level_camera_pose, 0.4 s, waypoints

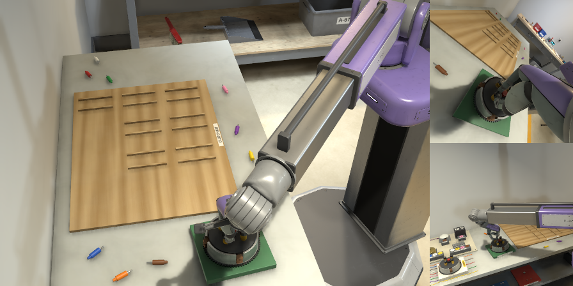R 28 898 709, 0 100 0, -16 0 99, 0, tips 13 35 122, 16 64 122, 7 33 70, -7 28 64, -17 31 56. Base. Camera 1847, 0 67 74, 100 0 0
R507724427500600500484500599000t500500500i500500500m500500500r500500500l500500500 B500500500

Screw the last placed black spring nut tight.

R507724427500600500484500599012t501489499i499508500m500502505r500501503l500499505
